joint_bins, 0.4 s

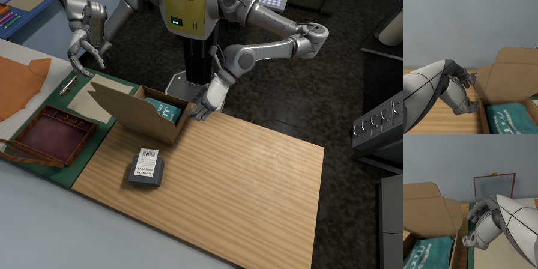R joints 41 37 -6 134 45 -101 83, 615 -191 242, 23 61 -76, 95 -31 4, 43, tips 14 21 134, 25 80 136, 7 80 135, -11 81 131. L joints 56 83 -45 126 66 -47 90, 646 244 243, 16 -62 -77, -98 -17 -6, 43, tips 14 -21 134, 25 -81 135, 7 -81 135, -11 -82 132. Torso joints 581. Base. Camera 996 400 812, -40 -13 -90, -34 94 1

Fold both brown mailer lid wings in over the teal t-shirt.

129 135 122 126 129 132 145 106 128 128 128 128 128 128 128 128 128 128 128 128 126 129 130 129 125 122 147 110 128 128 128 128 128 128 128 128 128 128 128 128 129 128 128 128
